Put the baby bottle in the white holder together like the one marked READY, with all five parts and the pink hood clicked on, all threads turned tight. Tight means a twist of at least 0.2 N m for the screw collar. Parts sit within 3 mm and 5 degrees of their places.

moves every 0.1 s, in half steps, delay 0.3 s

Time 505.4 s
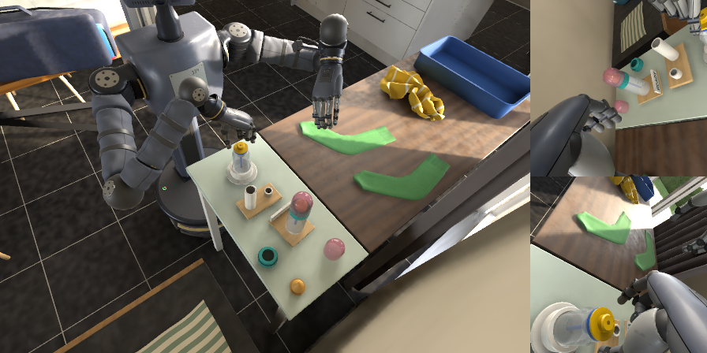C556 R486666393508598480595498532040t515509624i515584626m506544567r490542559l478541553e414660343 L548644402532594486541500591072t515497624i521410626m504409625r488409622l472407608e560654483

Rm500500502r500500502l500500502
hold
Rt500498500i501503500m500499504r500499501
Rt500492501i504510501m499504523r500499501
Rt500486500i506516500m498527543
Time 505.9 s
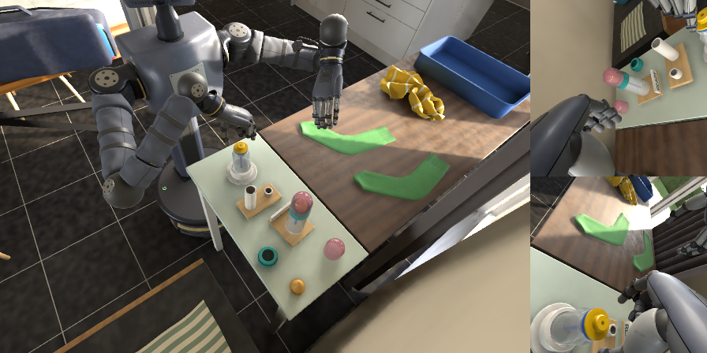C556 R486662393508598480595499532043t515507624i515586626m506544574r490542564l478539559e414657343 L548644402531594486541500591072t515497624i521410626m504409625r488409622l472407608e560654483

Rt500484499i506515499m499552544r500499501
Rt500489498i505509498m501555525
Rm502536506
Rm501516500
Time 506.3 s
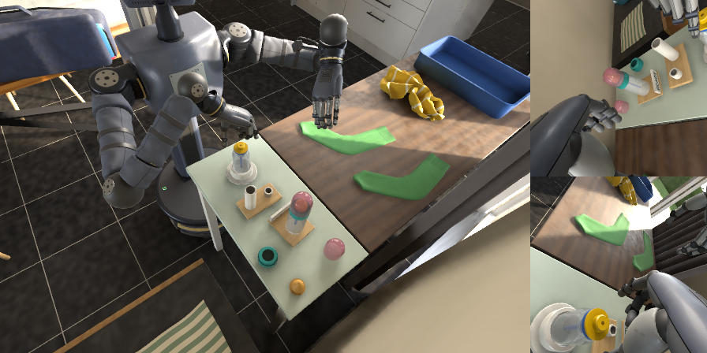C556 R486662393508598480595499532068t515496625i520600626m504558611r490541565l478539559e414657343 L548644402531594486541500591072t515497624i521410626m504409625r488409622l472407608e560654483

hold
R500496498t500504501i500496501m500495500
R502476492t500512501i500488501m500488499
R503458478498502500500t500513501i500487501
